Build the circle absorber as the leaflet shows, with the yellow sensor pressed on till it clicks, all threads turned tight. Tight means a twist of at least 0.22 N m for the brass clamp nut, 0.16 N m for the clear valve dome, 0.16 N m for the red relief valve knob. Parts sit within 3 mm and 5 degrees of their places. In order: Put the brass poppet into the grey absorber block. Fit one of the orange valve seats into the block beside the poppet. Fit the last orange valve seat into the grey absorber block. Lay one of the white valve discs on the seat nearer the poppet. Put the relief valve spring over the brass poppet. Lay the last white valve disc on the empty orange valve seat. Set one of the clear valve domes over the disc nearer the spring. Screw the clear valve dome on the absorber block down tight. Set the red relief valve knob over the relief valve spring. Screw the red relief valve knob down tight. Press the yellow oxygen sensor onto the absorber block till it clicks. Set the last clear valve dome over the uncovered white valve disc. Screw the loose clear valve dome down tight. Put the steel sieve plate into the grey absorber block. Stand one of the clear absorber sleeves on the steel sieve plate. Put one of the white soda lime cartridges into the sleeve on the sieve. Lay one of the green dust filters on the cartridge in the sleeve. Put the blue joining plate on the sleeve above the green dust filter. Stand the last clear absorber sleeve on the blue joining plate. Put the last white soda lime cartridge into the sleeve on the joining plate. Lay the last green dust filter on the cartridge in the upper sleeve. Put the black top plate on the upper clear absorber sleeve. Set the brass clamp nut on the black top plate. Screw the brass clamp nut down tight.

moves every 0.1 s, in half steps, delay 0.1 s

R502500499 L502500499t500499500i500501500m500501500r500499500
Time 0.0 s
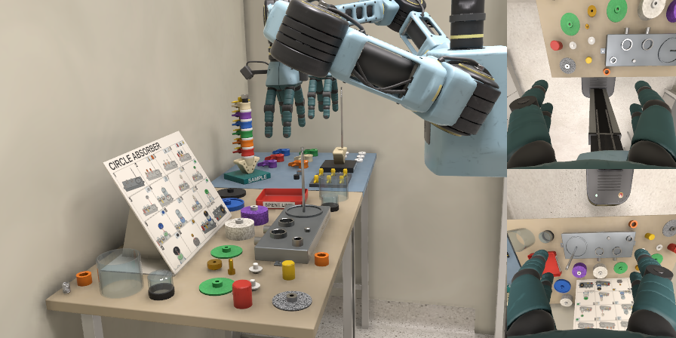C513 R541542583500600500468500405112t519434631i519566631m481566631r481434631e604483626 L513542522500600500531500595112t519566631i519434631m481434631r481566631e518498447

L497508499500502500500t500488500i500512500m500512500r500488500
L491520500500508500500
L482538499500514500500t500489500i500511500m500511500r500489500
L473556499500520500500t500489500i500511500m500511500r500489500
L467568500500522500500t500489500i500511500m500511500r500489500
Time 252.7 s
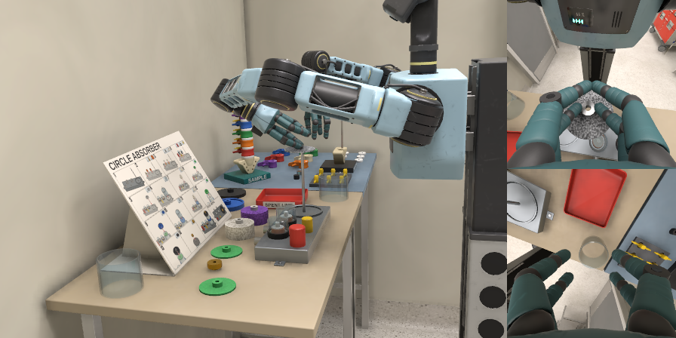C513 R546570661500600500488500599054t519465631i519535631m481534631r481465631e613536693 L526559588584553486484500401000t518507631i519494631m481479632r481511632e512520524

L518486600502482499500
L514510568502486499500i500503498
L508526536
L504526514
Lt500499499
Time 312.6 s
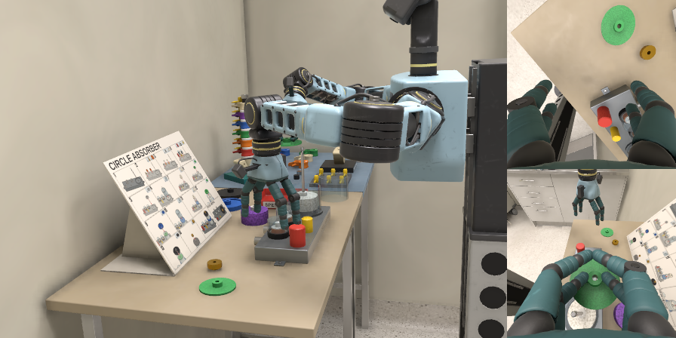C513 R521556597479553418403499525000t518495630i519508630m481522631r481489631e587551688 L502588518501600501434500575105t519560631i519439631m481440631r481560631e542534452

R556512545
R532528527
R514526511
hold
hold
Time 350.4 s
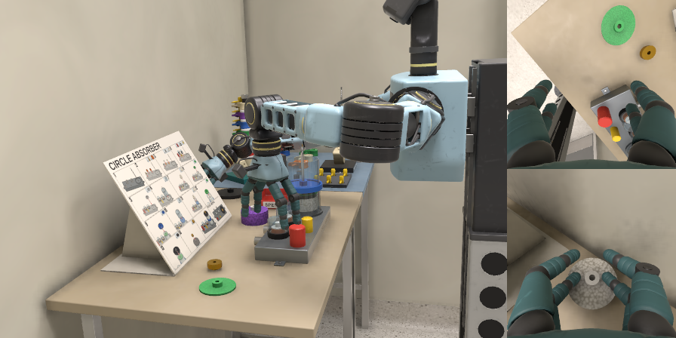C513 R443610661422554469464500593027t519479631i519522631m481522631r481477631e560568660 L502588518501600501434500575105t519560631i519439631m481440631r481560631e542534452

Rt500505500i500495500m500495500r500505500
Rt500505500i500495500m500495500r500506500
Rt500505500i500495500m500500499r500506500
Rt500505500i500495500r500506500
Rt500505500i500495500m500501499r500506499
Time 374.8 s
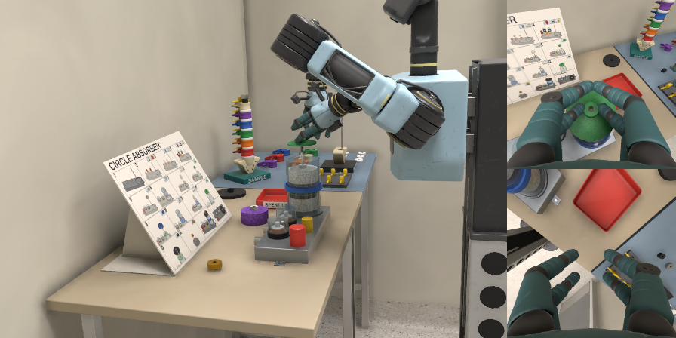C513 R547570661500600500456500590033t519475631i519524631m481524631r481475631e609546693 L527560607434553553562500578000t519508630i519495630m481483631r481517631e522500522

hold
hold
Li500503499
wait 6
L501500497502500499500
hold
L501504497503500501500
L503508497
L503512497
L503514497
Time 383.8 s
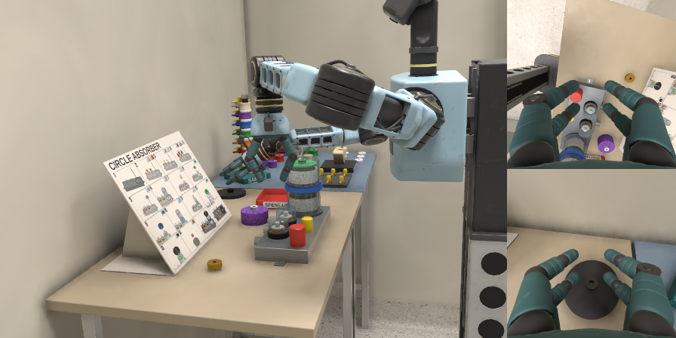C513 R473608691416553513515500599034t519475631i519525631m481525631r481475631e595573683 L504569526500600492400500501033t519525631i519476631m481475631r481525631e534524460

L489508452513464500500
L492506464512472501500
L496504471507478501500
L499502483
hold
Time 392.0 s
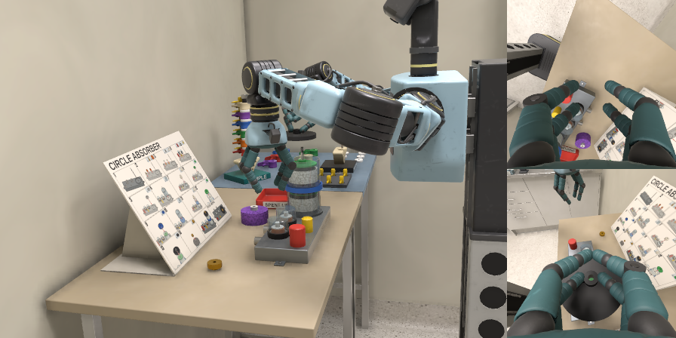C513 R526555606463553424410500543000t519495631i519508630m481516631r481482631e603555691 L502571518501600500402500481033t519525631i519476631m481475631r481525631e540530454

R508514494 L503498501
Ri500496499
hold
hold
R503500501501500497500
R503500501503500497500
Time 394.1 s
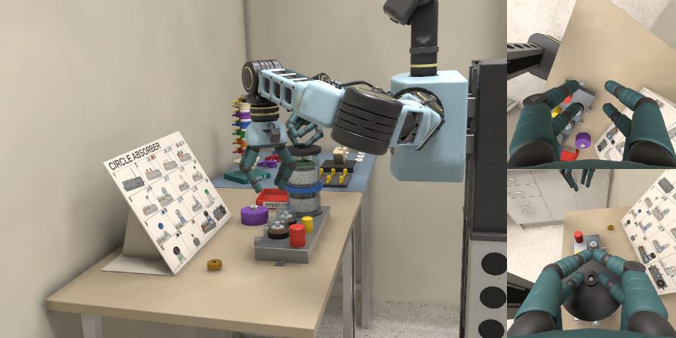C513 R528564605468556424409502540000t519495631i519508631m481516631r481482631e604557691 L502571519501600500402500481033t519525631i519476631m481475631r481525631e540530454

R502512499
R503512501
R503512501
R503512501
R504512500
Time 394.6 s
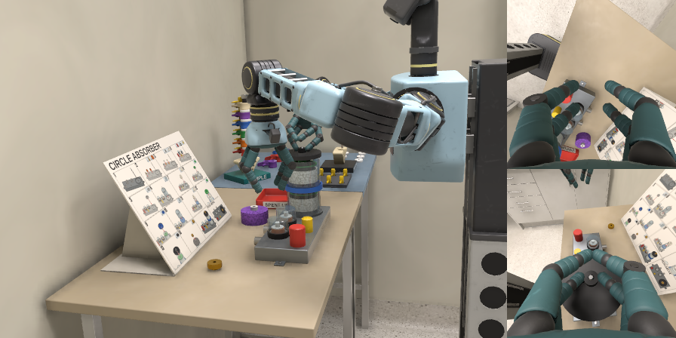C513 R528567605468556424409502540000t519495631i519508631m481516631r481482631e605557691 L502571519501600500402500481033t519525631i519476631m481475631r481525631e540530454

R504512500t500501499i500497499
R503510501
R502508499
R502506499
R502504499
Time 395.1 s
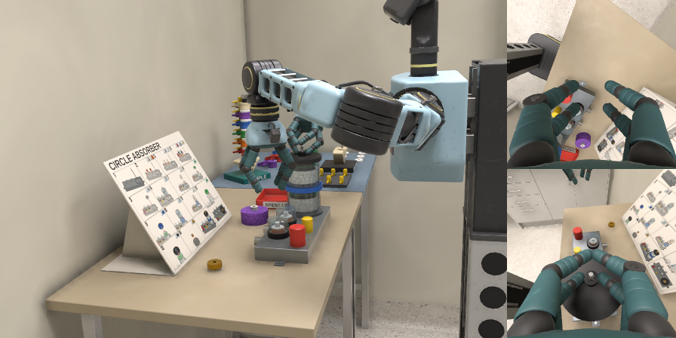C513 R528569605468556424409502540000t519495630i519508631m481516631r481482631e606558691 L502571519501600500402500481033t519525631i519476631m481475631r481525631e540530454

Rt500502499
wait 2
Rt499500500i500498499m500497499r500504499
Rt500492501i500506500m500502500r500500499
Rt500483501i500514500m500507500r500495500
Rt500481500i500517500m500508500r500494500
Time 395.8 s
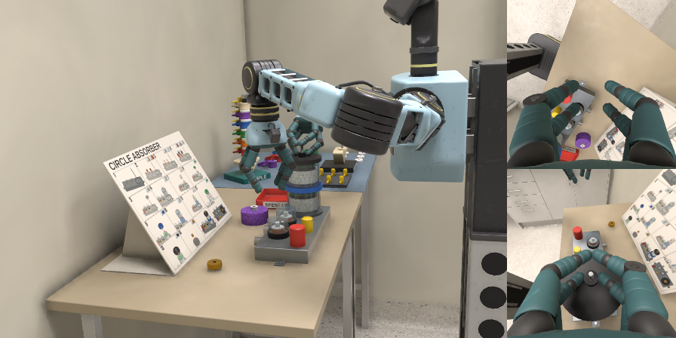C513 R528570605468556424409502540002t518491631i519510630m481517631r481482631e606558691 L502571519501600500402500481033t519525631i519476631m481475631r481525631e540530454

Rt500487500m500507500r500494500
Ri500507500
Rr500498500
hold
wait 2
R505476506 L488514508501494502500t500503500i500496500m500497500r500503500
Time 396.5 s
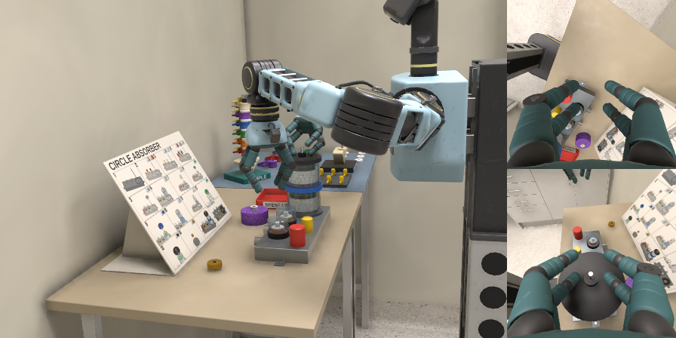C513 R528570605468556424409502540033t519475631i519525631m481525631r481476631e606558691 L502571519501600500402500481033t519525631i519476631m481475631r481525631e540530454

R511452519 L472532515501488502500
R521428545 L451554527502478499500m500497500
R531418572502500499500 L437568536500472500500e453480537
R535426585513500494500 L428576540501470502500
R537444584524500491500 L424580542501468502500
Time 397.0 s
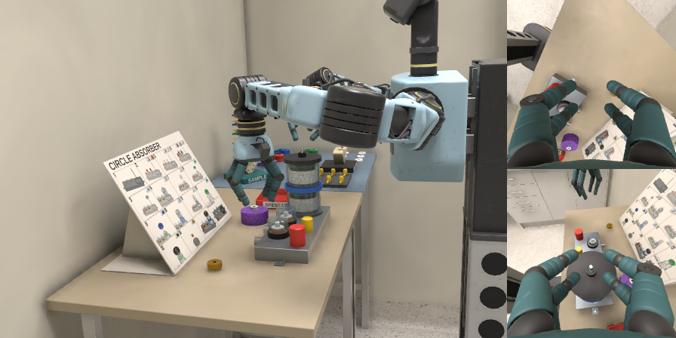C513 R532557615468558425409502541033t519475631i519525631m481525631r481475631e613550692 L492581524501600500406501467040t519528631i519472631m481472631r481528631e533528460

R532472580535498486500 L423582542501468502500
R529496577543500483500 L422584541501466502500
R524516577546500481500 L423586542502468504500
R524526577546500481500 L426586541502468504500
R524532575546500481500 L437582536502470504500
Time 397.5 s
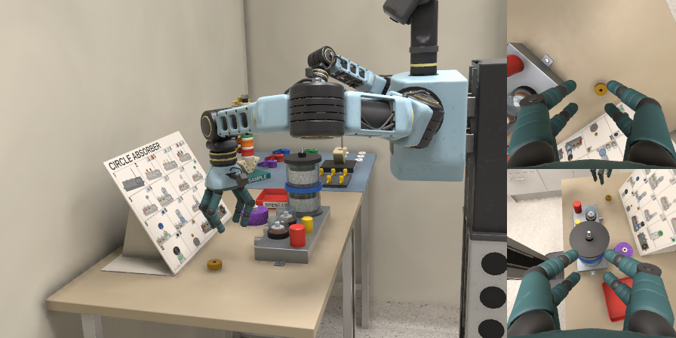C513 R538556632476579444409501541033t519475631i519525631m481525631r481475631e613546693 L476599533501600500416501446040t519528631i519472631m481472631r481528631e521529473

R525534574546498481500 L451576527502474504500
R525536572548498480500 L468564517502478504500e473516541
R525534572549500482500 L485550509501484502500
R525536572549500482500 L493530503
R525534572547500483500 L500514500501496502500
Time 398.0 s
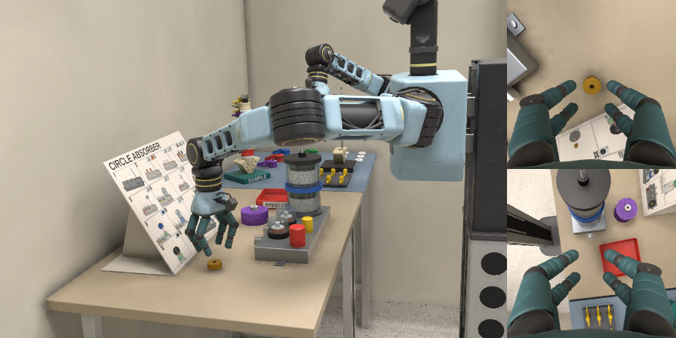C513 R542563646487594469409500541033t519475631i519525631m481525631r481475631e611545693 L469611537501600500424501435040t519528631i519472631m481472631r481528631e516532480

R521532565543500483500
R518528558539500484500 L502500499
R517524545531500486500
R513518534524498489500
R509510520
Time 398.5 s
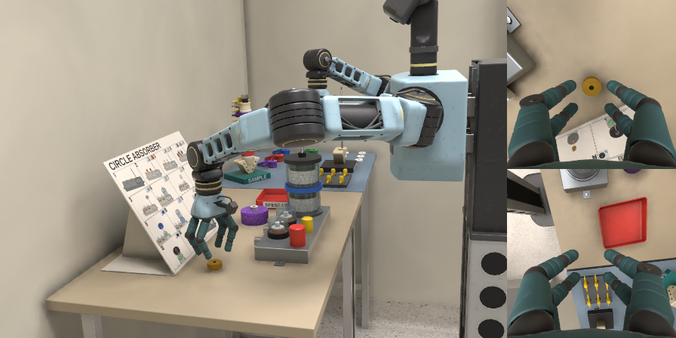C513 R547570660499600496409500541033t519475631i519525631m481525631r481475631e610546693 L469612537500600501425500434040t519528631i519472631m481472631r481528631e516532481

R504504509508500498500
hold
hold
hold
hold
hold
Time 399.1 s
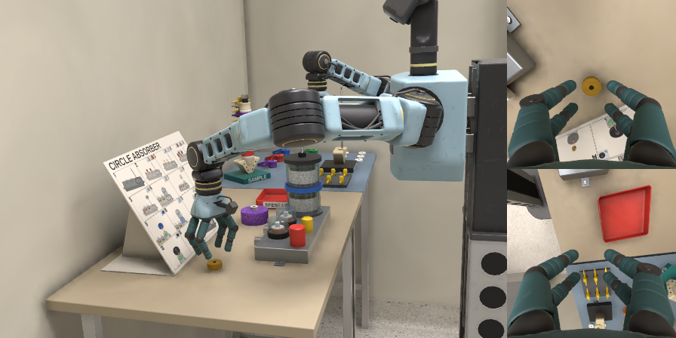C513 R547570661499600500409500541033t519475631i519525631m481525631r481475631e610546693 L469612537500600501425500434040t519528631i519472631m481472631r481528631e516532481

R504500498
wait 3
L504510498
L504522498497500499500
L504534498
L502538499
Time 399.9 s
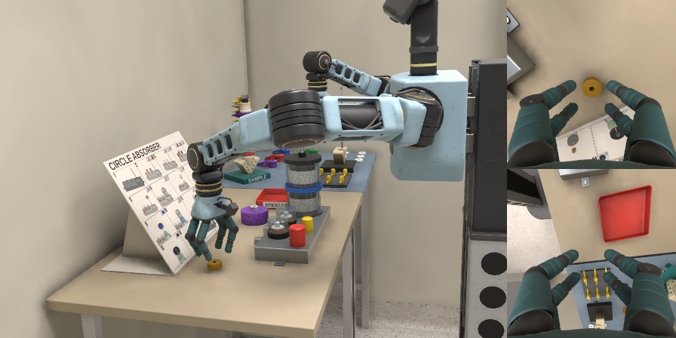C513 R547570661499600500409500541033t519475631i519525631m481525631r481475631e610546693 L469615537500600500425500434040t519528631i519472631m481472631r481528631e515533482

L501534497
L501526497
L504516498
hold
hold
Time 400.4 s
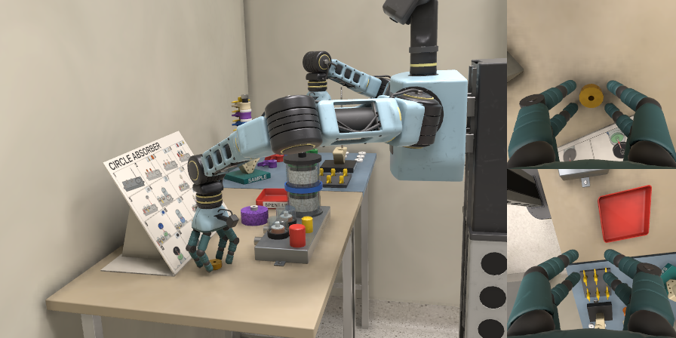C513 R547570661499600500409500541033t519475631i519525631m481525631r481475631e610546693 L469621537500600499425500434040t519528631i519472631m481472631r481528631e514535483

Lt500494500i500506500m500505500r500495500
hold
Lt500494500m500505500r500495500
Lt500494500i500506500m500505500r500495500
Lt500494500i500506500m500505500r500495500
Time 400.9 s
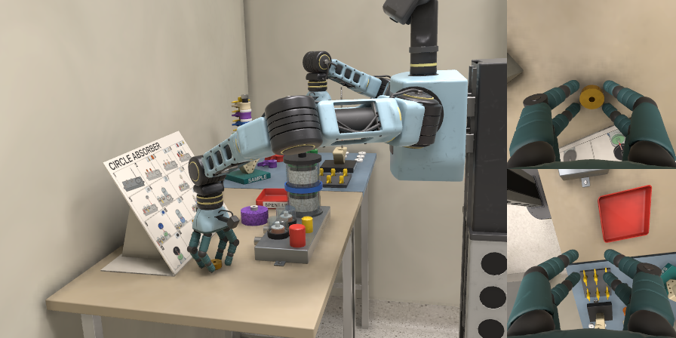C513 R547570661499600500409500541033t519475631i519525631m481525631r481475631e610546693 L469621537500600499425500434029t519523631i519477631m481476631r481523631e514535483

Lt500494500i500506500m500505500r500495500
Lt500494500i500506500m500505500r500495500
Lt500494500i500506500m500505500r500495500
Lt500494500i500506500m500505500r500495500
Lt500494500i500506500m500505500r500495500
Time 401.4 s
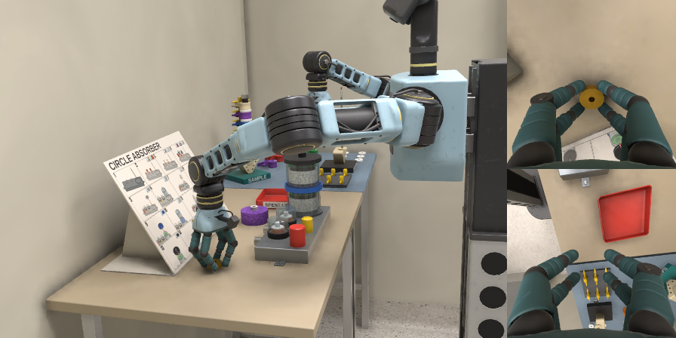C513 R547570661499600500409500541033t519475631i519525631m481525631r481475631e610546693 L469621537500600499425500434013t519514632i519485631m481483631r481517631e514535483

Lt500498499i500502499m500502499r500498499
Lt500493497i500510496m500511496r500490496
Lt500489494i500518491m500519491r500482491
Lt500485492i500522488m500524488r500477489
Lt500487494i500519490
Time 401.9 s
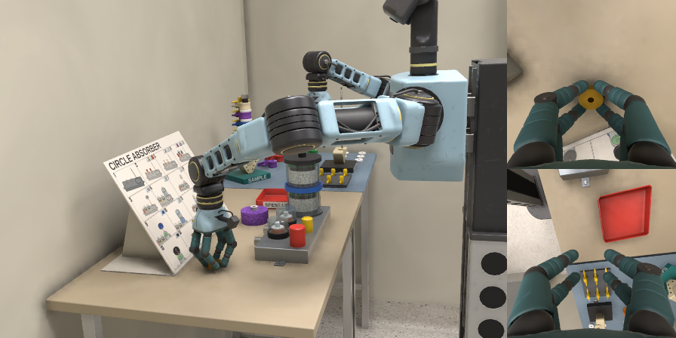C513 R547570661500600500409500541033t519475631i519525631m481525631r481475631e610546693 L469621537500600499425500434004t519510631i519489631m481485631r481514631e514535483

L502496499i500517491m500521490r500479490
L502492499t499493497i500515492
L502488499
L502484499
L502478499
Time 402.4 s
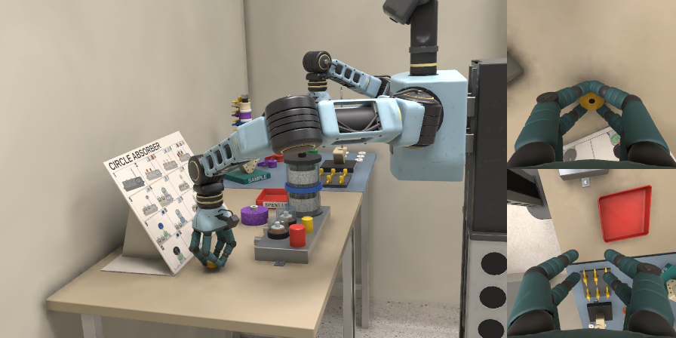C513 R547570661499600500409500541033t519475631i519525631m481525631r481475631e610546693 L469620537500600499425500434000t520503628i519494628m481487630r481514631e514535483

L502474499
L502472499
L501476497
L501480497
L502484499
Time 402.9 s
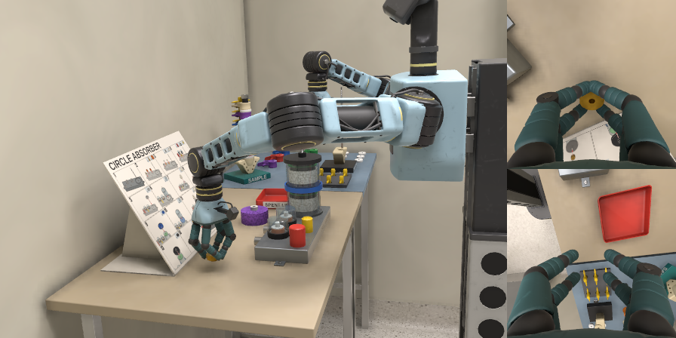C513 R547570661500600500409500541033t519475631i519525631m481525631r481475631e610546693 L469615537500600499425500434000t520503628i519494628m481487630r481514631e515533481

hold
hold
hold
hold
L508476507
L517454518500498500500
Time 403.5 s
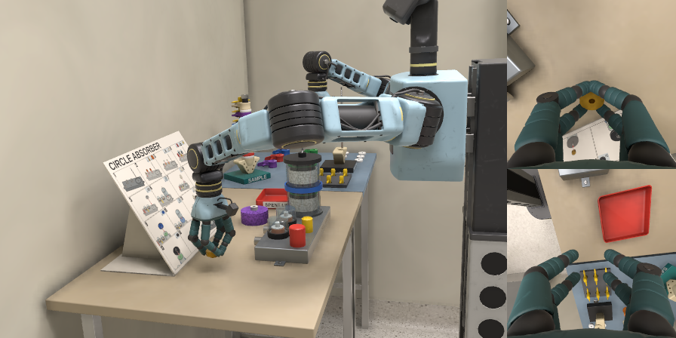C513 R547570661500600500409500541033t519475631i519525631m481525631r481475631e610546693 L469614537500600499425500434000t520503628i519494628m481487630r481514631e515533481

L536432540500496500500
L555422563500494500500
L569420578500494500500
L577422586502494499500e495460531
R502500499 L579426589502494499500e494454540
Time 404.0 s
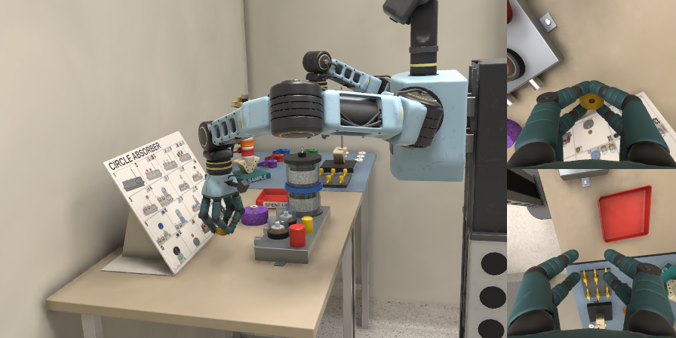C513 R547570661500600500409500541033t519475631i519525631m481525631r481475631e610546693 L478600547500600499427500431000t520503628i519494628m481487630r481514631e516526484

L580428591502494499500e493456547
L580428591500494500500
L581428590500494500500
L581430590502494499500
L581430590501494497500
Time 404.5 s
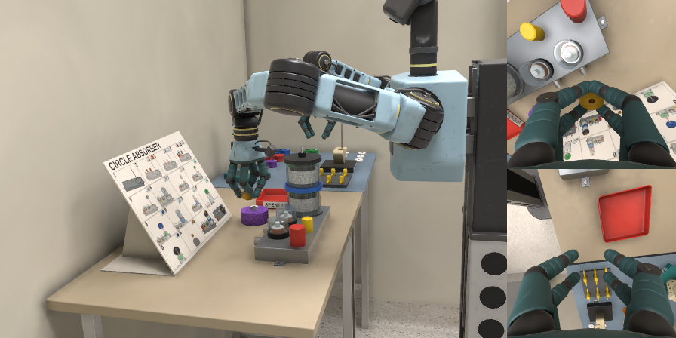C513 R547571661500600500409500541033t519475631i519525631m481525631r481475631e610546693 L493586564499600500430499429000t520503628i519494628m481487630r481514631e515518492

L581430590501494497500
L582430592501494497500
L580430593502492499500
L580432593
L581432590502494499500
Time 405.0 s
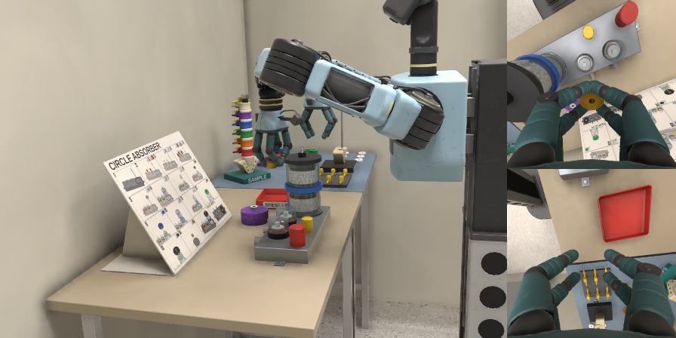C513 R547571661500600500409500541033t519475631i519525631m481525631r481475631e610546693 L511571585500600500434500425000t520503628i519494628m481487630r481514631e516509511

L581436590502494499500
L576450584502494499500
L568466575502494499500
L548494551
L529516529
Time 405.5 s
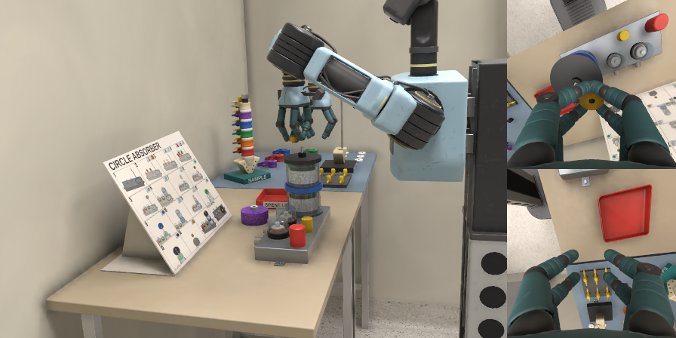C513 R547571661500600500409500541033t519475631i519525631m481525631r481475631e610546693 L525560602500600500437500423000t520503628i519494628m481487630r481514631e520504525

L514520511
L505514502
hold
hold
hold
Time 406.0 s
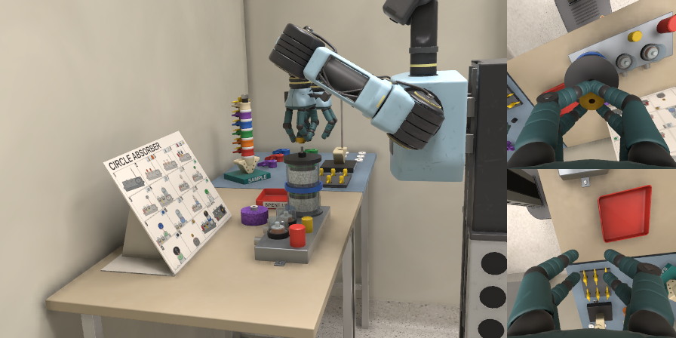C513 R547571661499600500409500541033t519475631i519525631m481525631r481475631e610546693 L529563606500600500437500422000t520503628i519494628m481487630r481514631e521504529

hold
hold
L500498496
L499498494
hold
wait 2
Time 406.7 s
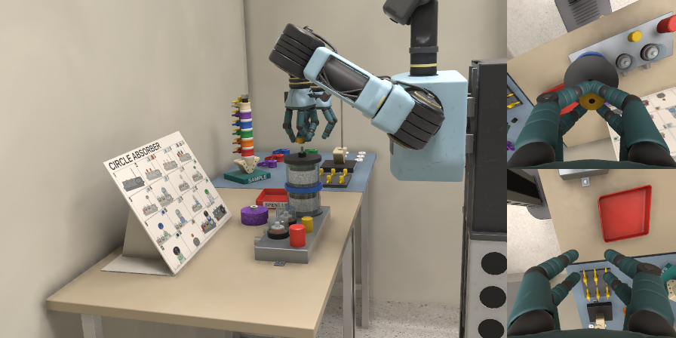C513 R547571661499600500409500541033t519475631i519525631m481525631r481475631e610546693 L528563606500600500437500422000t520503628i519494628m481487630r481514631e521504529

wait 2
L505500497
L505502497
L505506497
L504510498
L501512497
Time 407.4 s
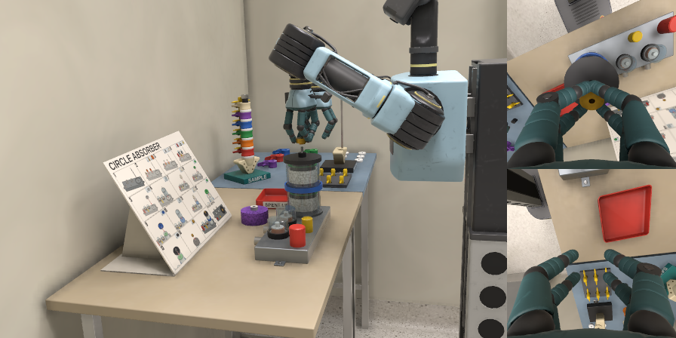C513 R547571661499600500409500541033t519475631i519525631m481525631r481475631e610546693 L529564606500600500437500422000t520503628i519494628m481487630r481514631e521505529

L501512497
L501510497
L503510497
L503510497
L503512497
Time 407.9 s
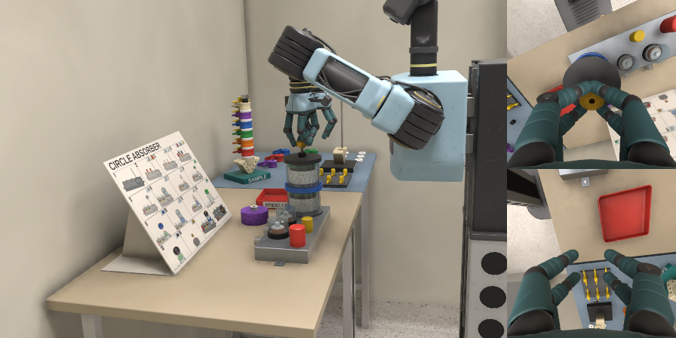C513 R547571661499600500409500541033t519475631i519525631m481525631r481475631e610546693 L529566606500600500437500422000t520503628i519494628m481487630r481514631e520505529

L503512497
L503508497
L503506497
L503506497
L503506497
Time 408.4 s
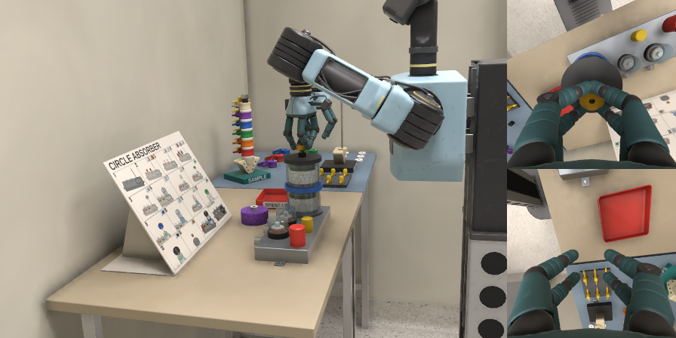C513 R547571661499600500409500541033t519475631i519525631m481525631r481475631e610546693 L529568606500600500437500422000t520502628i519495628m481487630r481514631e520506530

L503506497
L503508497
L503510497
L501498497
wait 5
L502500495499544498500
